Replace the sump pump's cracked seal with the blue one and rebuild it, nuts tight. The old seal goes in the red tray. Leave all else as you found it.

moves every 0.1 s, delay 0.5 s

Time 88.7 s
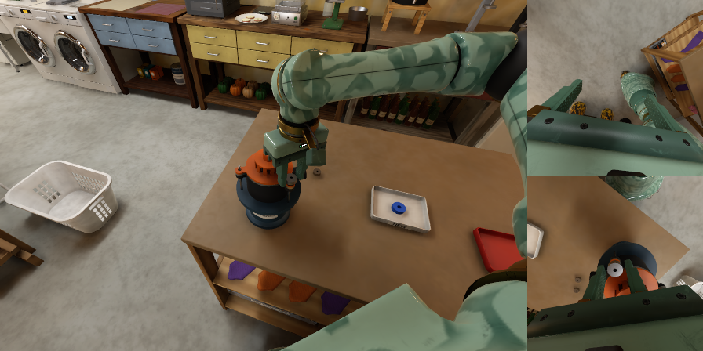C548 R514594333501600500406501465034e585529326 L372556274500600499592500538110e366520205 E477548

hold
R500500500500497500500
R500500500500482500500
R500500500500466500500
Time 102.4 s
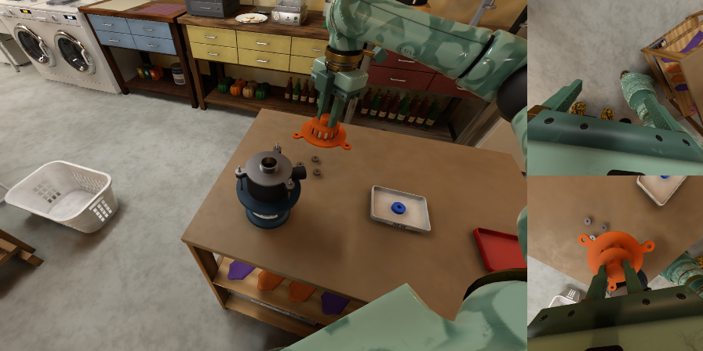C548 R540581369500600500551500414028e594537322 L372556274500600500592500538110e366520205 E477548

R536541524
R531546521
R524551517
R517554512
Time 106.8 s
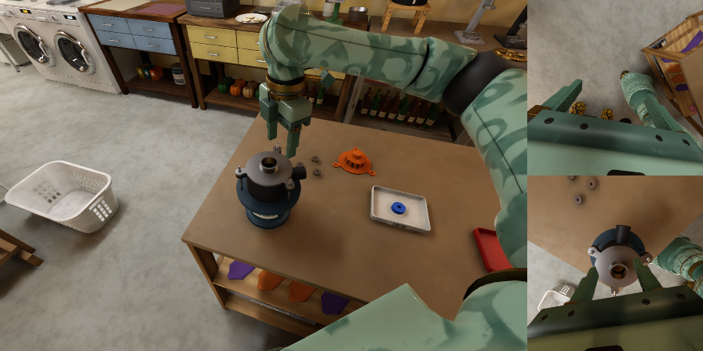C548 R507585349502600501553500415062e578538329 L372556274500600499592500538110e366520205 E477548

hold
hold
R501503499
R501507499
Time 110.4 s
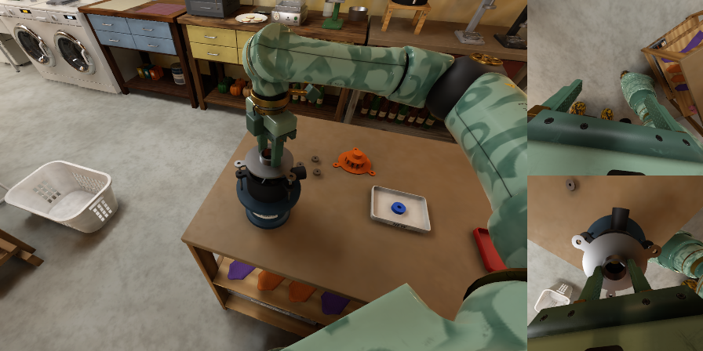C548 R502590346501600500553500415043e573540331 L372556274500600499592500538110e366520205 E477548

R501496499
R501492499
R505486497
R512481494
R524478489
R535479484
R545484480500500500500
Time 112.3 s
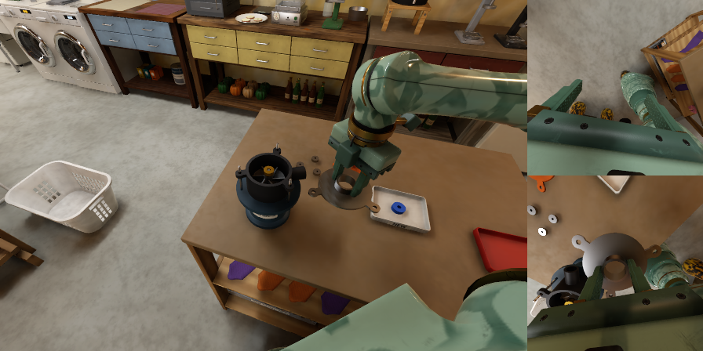C548 R544595327501600501553500415043e613540306 L372556274501600500592500538110e366520205 E477548

R502542499
R500530499
R500519500
R500509500
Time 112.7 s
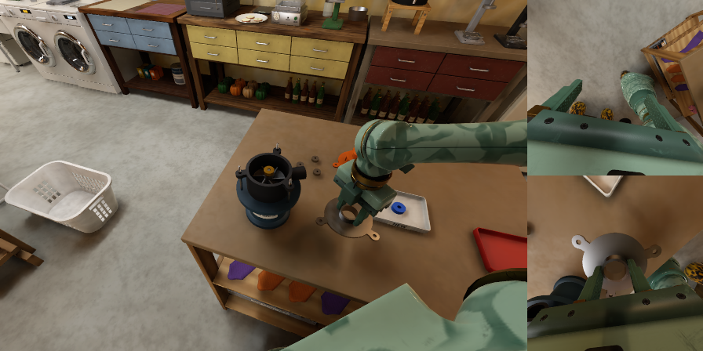C548 R550620324501600501553500415043e617546302 L372556274500600500592500538110e366520205 E477548

R500503500
R500502500
hold
hold
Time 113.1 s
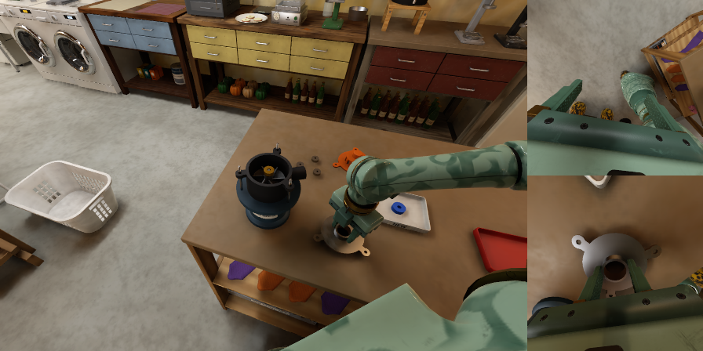C548 R551638323501600501553500415043e614552303 L372556274500600499592500538110e366520205 E477548

R500503500500500500517
hold
hold
hold
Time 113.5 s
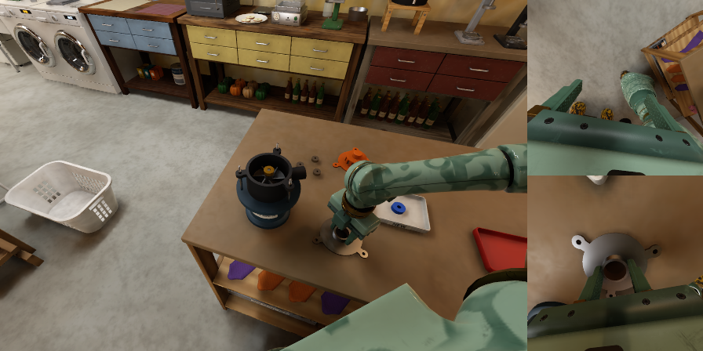C548 R551641324501600501553500415043e613553304 L372556274500600500592500538110e366520205 E477548

R500498499
R500495499
R500487500500502500500
R500476500500504500500
R498463500500509500476
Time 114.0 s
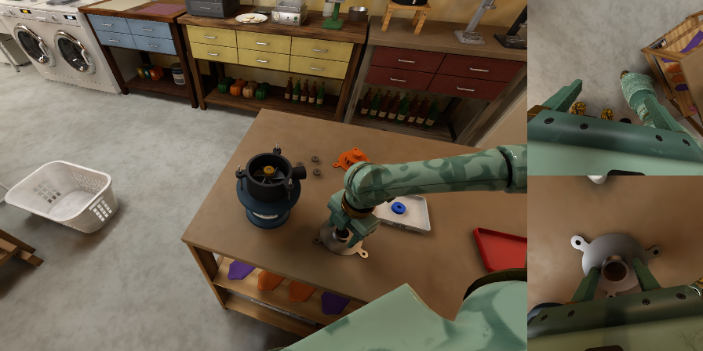C548 R551641324501600501553500415060e613554304 L372556274500600499592500538110e366520205 E477548

R496452501500518500500
R492446503500527500500
R487443505500535500500e497482507
R479444508500540500500e489485516
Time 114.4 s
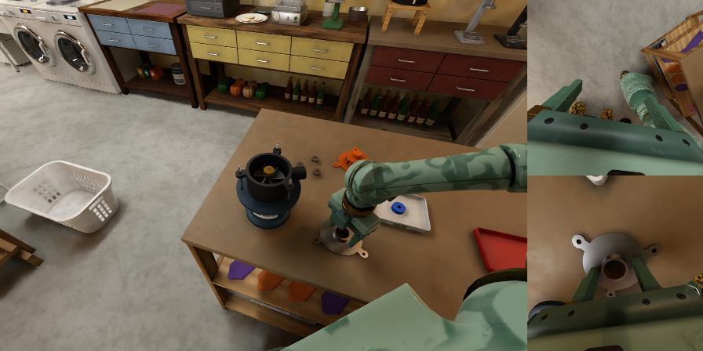C548 R551639323501600501552500415060e614553303 L372556274500600499592500538110e366520205 E477548

R472448512500544500500
R466454515499547500500
R460459518499550500500
R455466520500552500500
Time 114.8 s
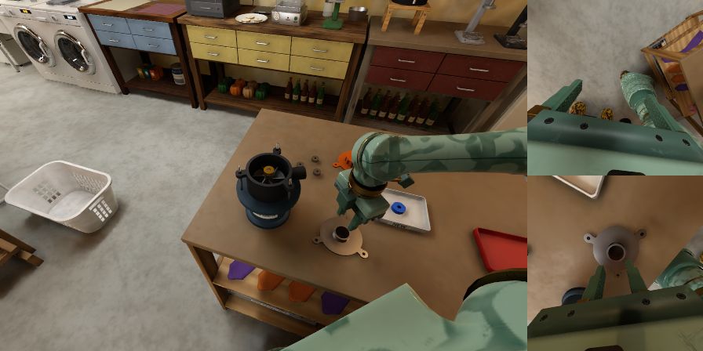C548 R550620324501600501530501405036e616546302 L372556274500600499592500538110e366520205 E477548

R452474520500553500500
R453482520500554500500
R455489520500554500500
R460496518501554501500
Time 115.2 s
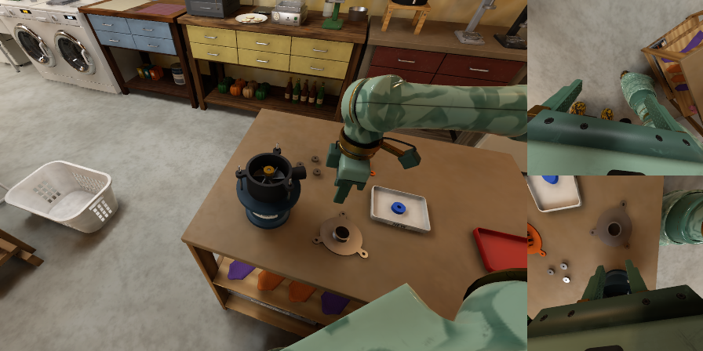C548 R539598329501600501468502405036e609541311 L372556274500600499592500538110e366520205 E477548

R467501514501552501500
R476504510501548501500
R484505507501540501500
R491505504501529501500
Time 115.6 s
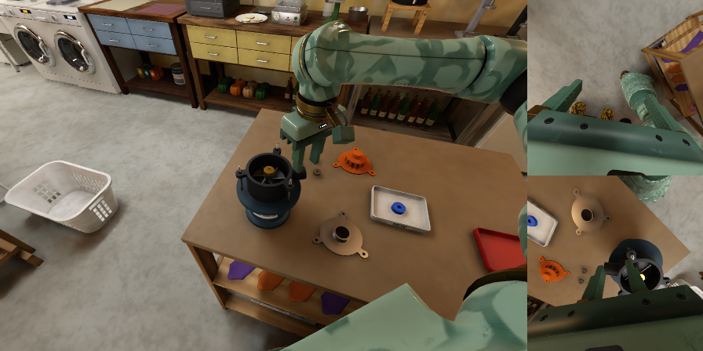C548 R519587338502600500411502455036e590533324 L372556274500600499592500538110e366520205 E477548

R497504502500518500500
R499502501500510500500
R500500500
hold
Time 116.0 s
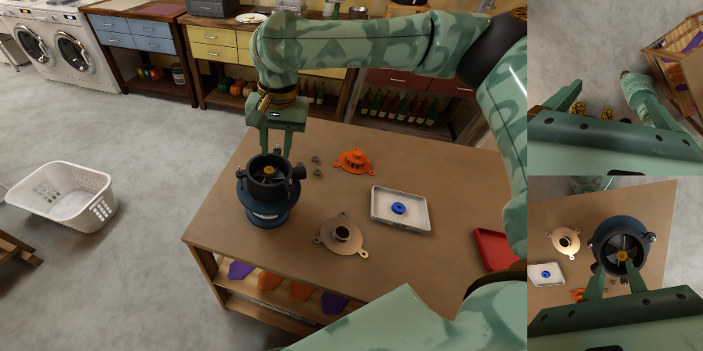C548 R505586344502600500404502529036e575527329 L372556274500600499592500538110e367520205 E477548

hold
hold
R500505500
R501510500500501500500
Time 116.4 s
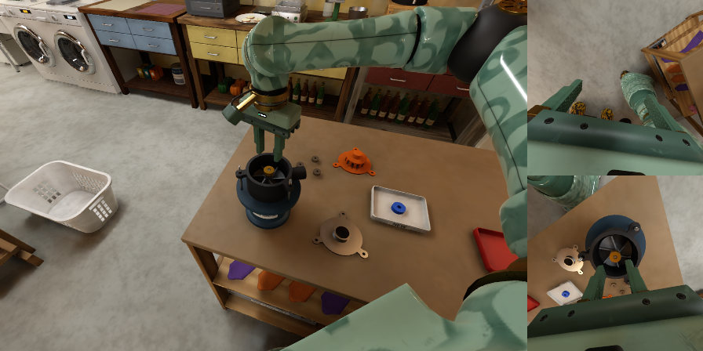C548 R502588346502600500418501557036e572525330 L372556274500600499592500538110e366520205 E477548

R501518499
R501524499500502500500
R501525500
R501521501
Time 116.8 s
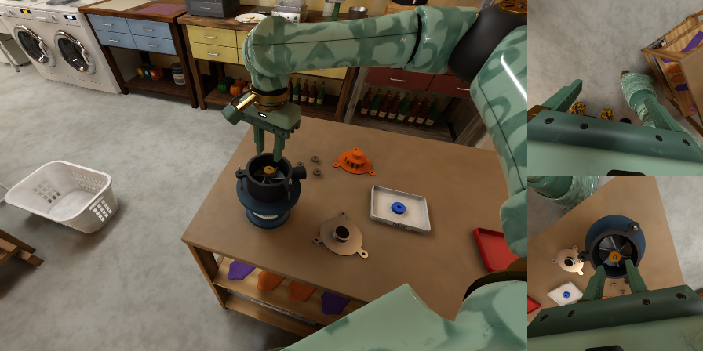C548 R502588346502600501418501557036e572525330 L372556274500600499592500538110e366520205 E477548

R500514500
R500507499
R500503499
hold
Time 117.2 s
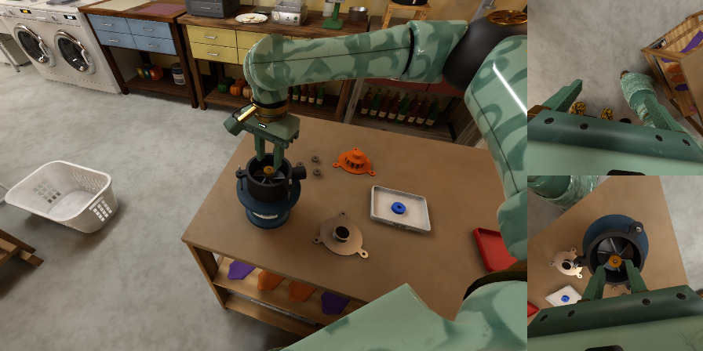C548 R503595346502600500419501559036e572529331 L372556274500600499592500538110e366520205 E477548

hold
R500499500500500501464
hold
R500499500500500500500
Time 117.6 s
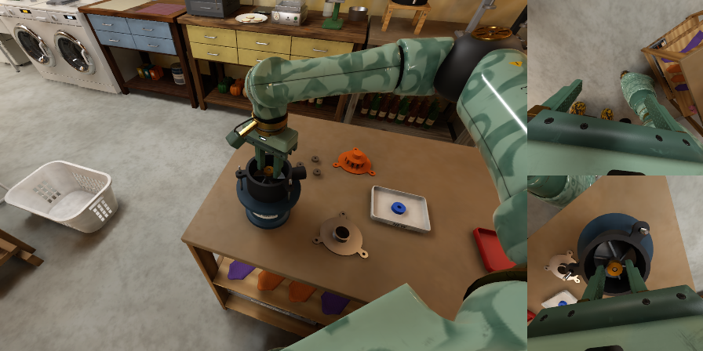C548 R503602346502600500419501559036e572533331 L372556274500600499592500538110e366520205 E477548

R500499500
hold
hold
R500499500500481500500
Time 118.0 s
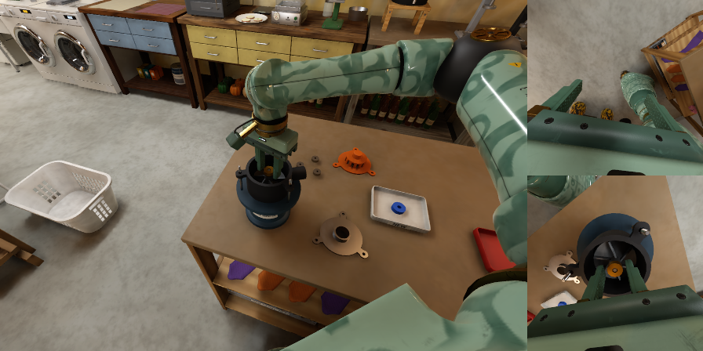C548 R503602346501600500419501559027e572533331 L372556274500600499592500538110e366520205 E477548

R500499500500461500500
R500499500500449500500
R500499500500443500500
R500499500500439500500
R500499500500439500500
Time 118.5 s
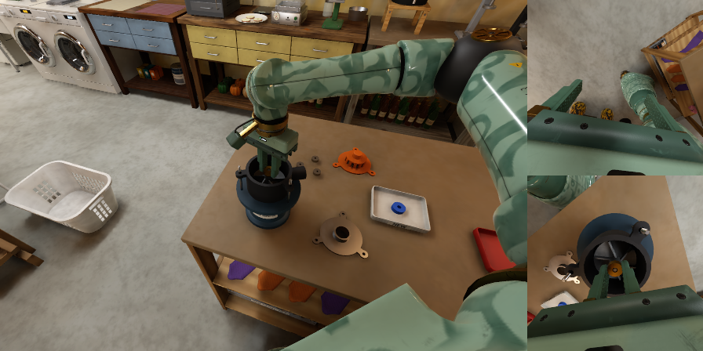C548 R503602346501600500418501557023e572533331 L372556274500600499592500538110e366520205 E477548

R501499500500439500500
R501499500500439500500
R501499500500439500500
R501499500500439500500
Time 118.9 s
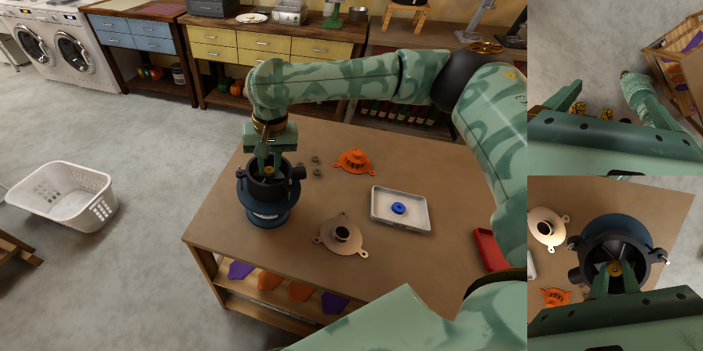C548 R503602346501600500401501484023e573537331 L372556274500600499592500538110e366520205 E477548

R501499500500439500500
R501499500500439500500
R501499500500439500500e499516498
R501499501500439500500
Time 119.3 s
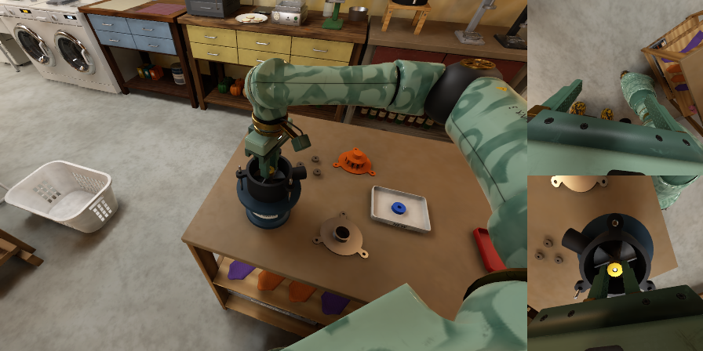C548 R503602346501600501452501412023e573542331 L372556274500600499592500538110e367520205 E477548

R501499501500439500500
R501499501500439500500
R501499501500439500500
R501499501500439500500
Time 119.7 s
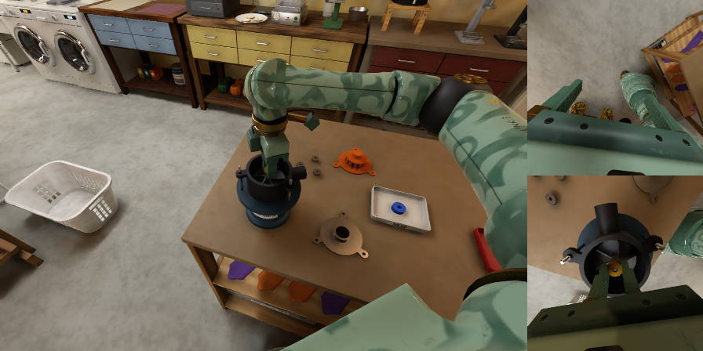C548 R503602346501600501538500408023e573547330 L372556274500600500592500538110e367520205 E477548

R501499501500439500500
R501499501500439500500
R501499501500439500500e496517496
R501499501500440501500
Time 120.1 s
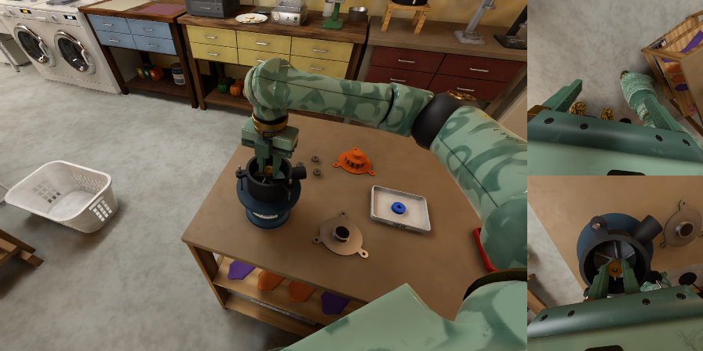C548 R503602346501600500596499472023e573553329 L372556274500600500592500538110e366520205 E477548

R500499501500445501500
R500500501500453500500
R500500501500472500500
hold
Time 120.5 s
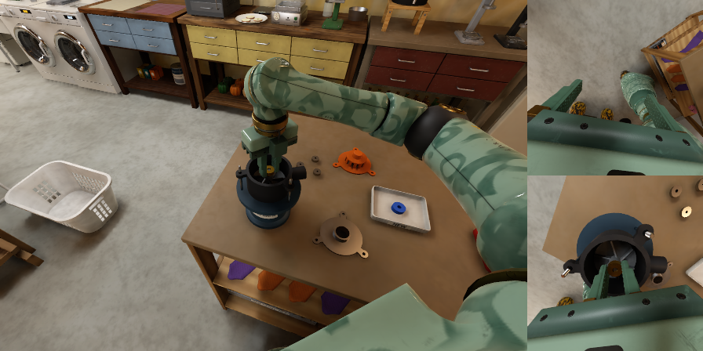C548 R503602345501600500582499558023e572559328 L372556274500600500592500538110e367520205 E477548

hold
R501500501500500500500
hold
hold
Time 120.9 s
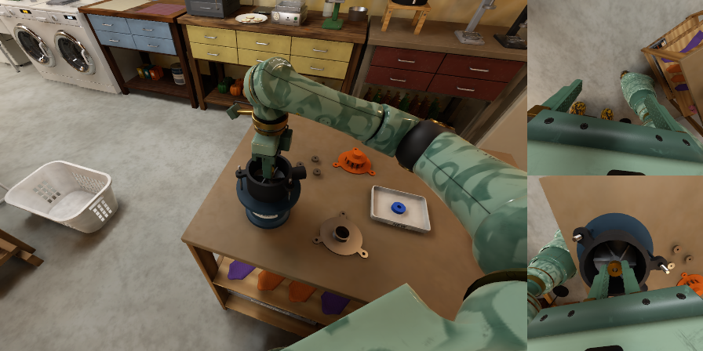C548 R503602346501600500521499598023e570565327 L372556274500600500592500538110e366520205 E477548

R500500501500501500511
hold
R500500500
hold
R500499498500503500500
R500499499500519500500
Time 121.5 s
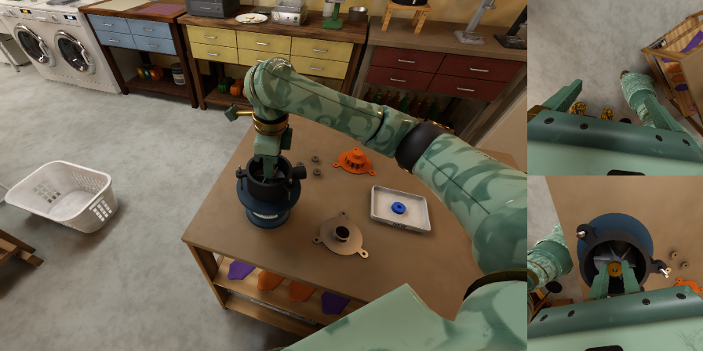C548 R503602346501600500517500599023e570565326 L372556274500600500592500538110e366520205 E477548

R501500500500537500500
R501500500501550500500e504490502
R500499499501557500500
R500499499500560500500
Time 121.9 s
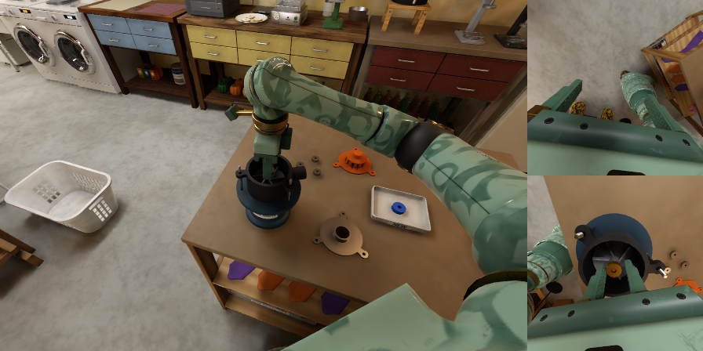C548 R503602346501600500518500598034e570565326 L372556274500600499592500538110e366520205 E477548

R500500499500561500500
R500499500500561500500
R500499500500561500500e502488503
R501499500500561500500
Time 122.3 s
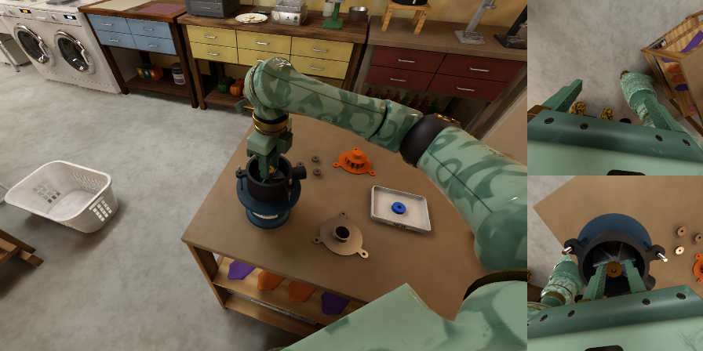C548 R503602346501600500561499580034e571562327 L372556274500600499592500538110e366520205 E477548

R501500499501561500500
R500499500501561500500
R500499499500561500500
R500499499500561500500
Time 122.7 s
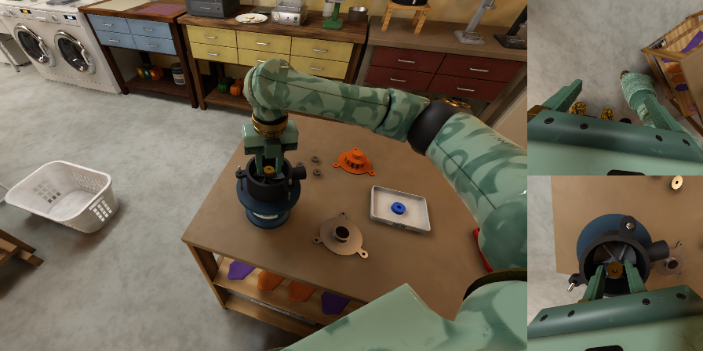C548 R503602346501600501600499503034e572555329 L372556274500600499592500538110e366520205 E477548

R500500500500561500500e500491501
R500500500500561500500
R500499499500561500500
R500499499500561500500
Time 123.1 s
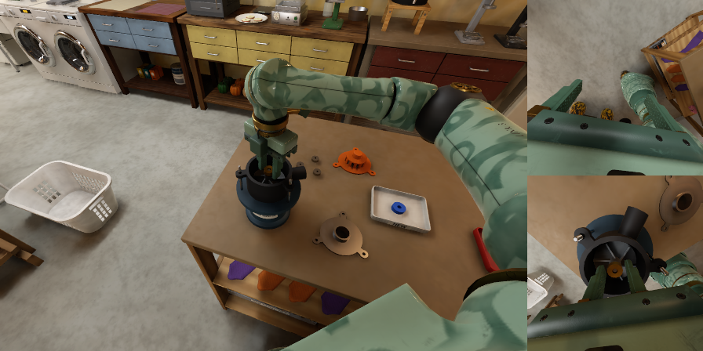C548 R503602346501600501565500424034e573550330 L372556274500600499592500538110e366520205 E477548

R500499499500561500500
R500500500500560500500
R500499500500560500500
R500499499500561500500
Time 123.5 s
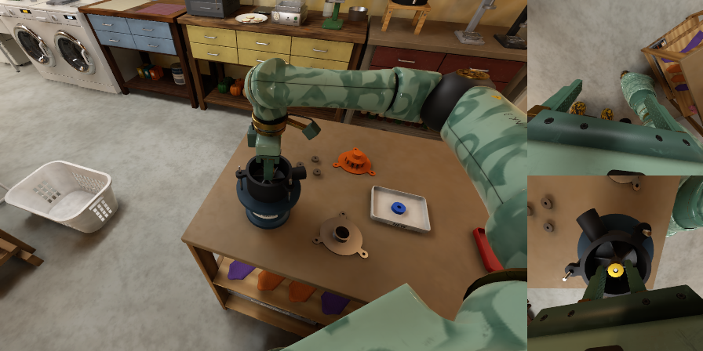C548 R503602346502600501480501402034e573545330 L372556274500600499592500538110e366520205 E477548

R500499499501560500500
R500500499501555500500
R500499500500546501478
R501499500500528501500
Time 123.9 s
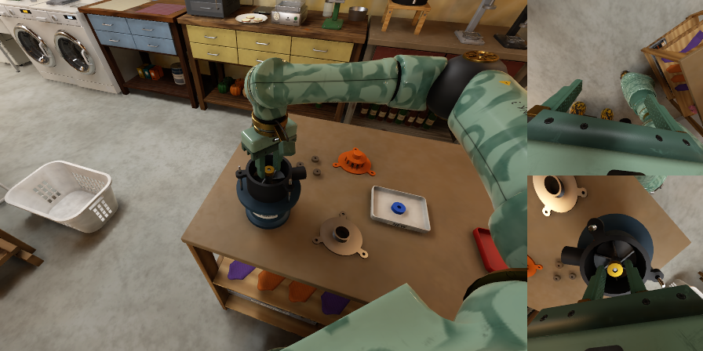C548 R503602346502600500411502454034e573539331 L372556274500600499592500538110e366520205 E477548

R501499500500510500500
hold
hold
hold
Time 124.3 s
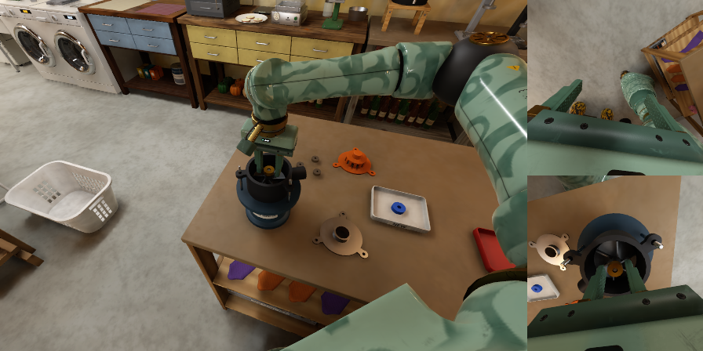C548 R503602346502600501407501538034e572533331 L372556274500600499592500538110e366520205 E477548

R500500499500497500500
R500500499500481500500e502507500
R500500499500463500500
R500500499500449500500
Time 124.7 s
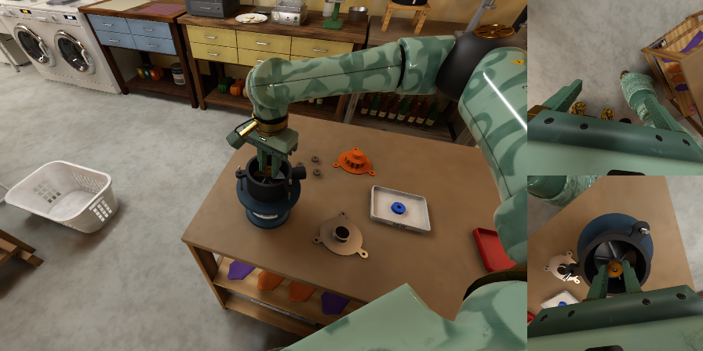C548 R503602346501600500420501559025e572532331 L372556274500600499592500538110e366520205 E477548

R500500499500442500500
R500500499500440500500
R501500499500439500500
R501500499500439500500
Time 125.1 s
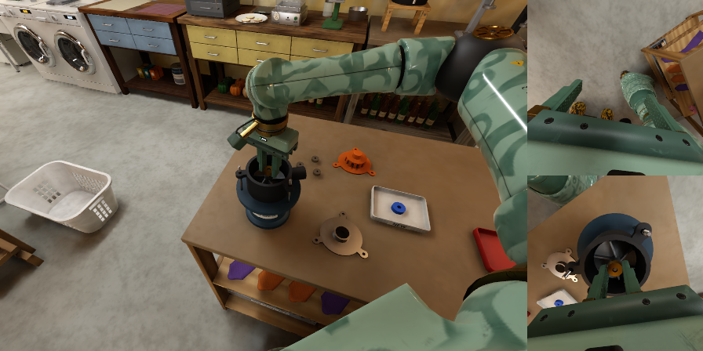C548 R503602346501600501414501550025e572533331 L372556274500600499592500538110e366520205 E477548

R501500499500439500500
R501500499500439500500
R501500499500439500500
R501500500500439500500
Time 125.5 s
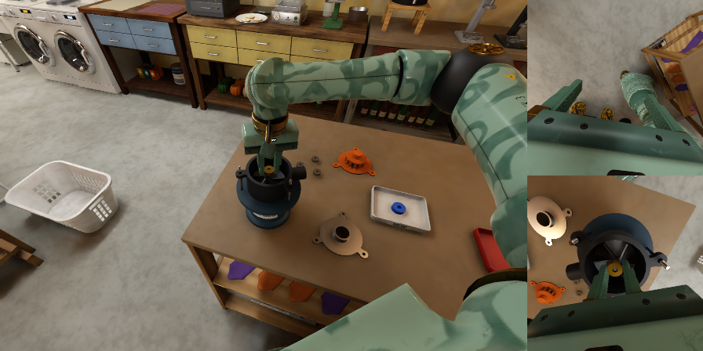C548 R503602346501600501404501473025e573538331 L372556274500600499592500538110e366520205 E477548

R501500500500439500500
R501500500500439499500e499516498
R501500500500439499500
R501500500500439500500
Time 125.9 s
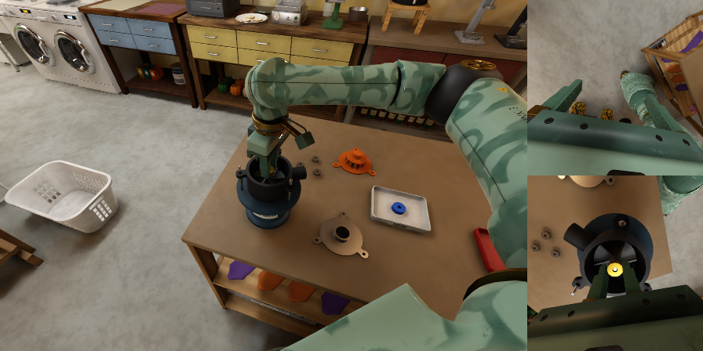C548 R503602346501600501462501408025e574543330 L372556274500600499592500538110e367520205 E477548

R501500500500439500500
R501500500500439500500
R501500500500439500500
R501500500500439500500
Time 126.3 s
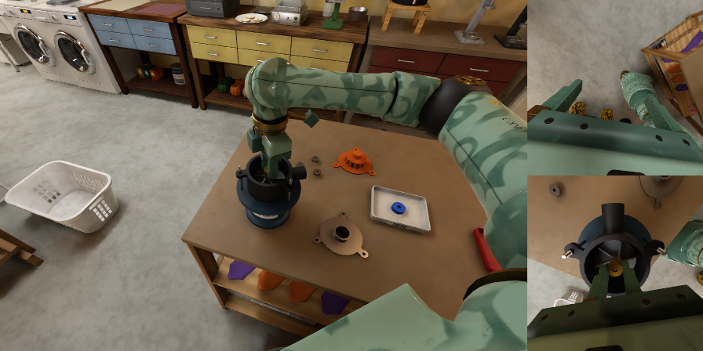C548 R503602346501600501548500412025e573549330 L372556274500600500592500538110e367520205 E477548

R501500500500439500500e496516497
R501500500500439499500
R501500500500440499500
R501500500500445500500
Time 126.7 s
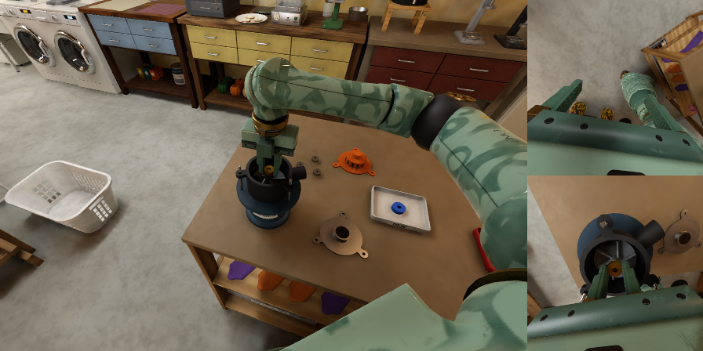C548 R503602345501600501599500483025e573555329 L372556274500600499592500538110e366520205 E477548

R501500500500454500510e495515495
R501500500500472500500
hold
hold
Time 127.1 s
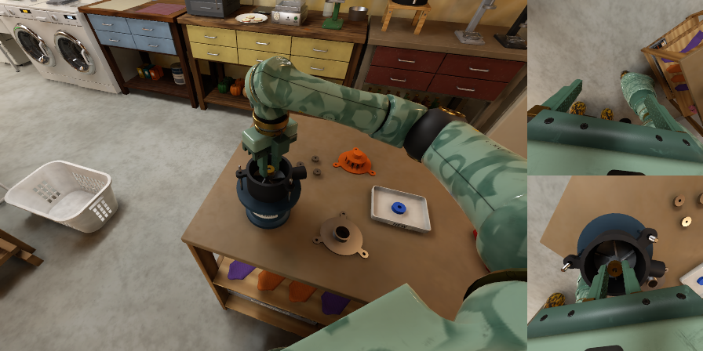C548 R503601345501600501574499567025e572560328 L372556274501600499592500538110e367520205 E477548

hold
hold
hold
R500499500500519500500
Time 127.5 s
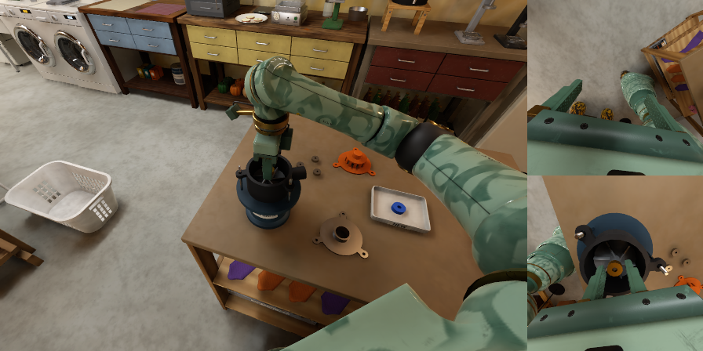C548 R503602346501600500519499598035e570566326 L372556274500600499592500538110e366520205 E477548

R500499500500538500500
R500500500500551500500
R500500499500558500500
R500499499500560500500
R500499500500561500500e503488503
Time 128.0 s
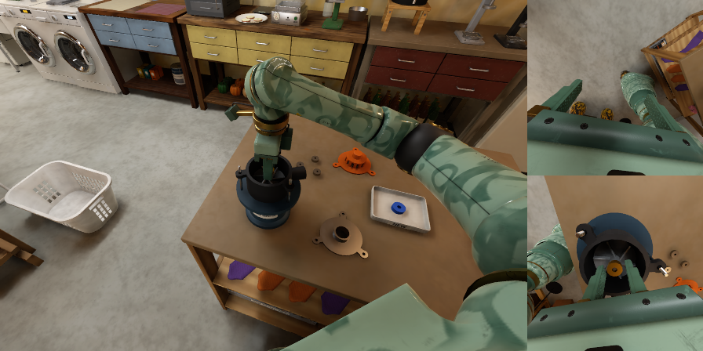C548 R503602346501600500521499598035e570566326 L372556274500600499592500538110e366520205 E477548

R500499500500561500500
R501500499500561500500
R501499499501561500500
R500499500501561500500
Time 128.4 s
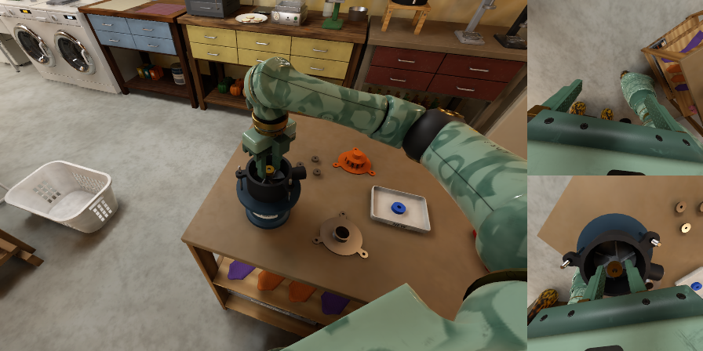C548 R503602346501600500583499556035e571560328 L372556274500600499592500538110e366520205 E477548

R500499500500561500500
R500500500500561500500
R500500499500561500500e500490501
R500499499500561500500
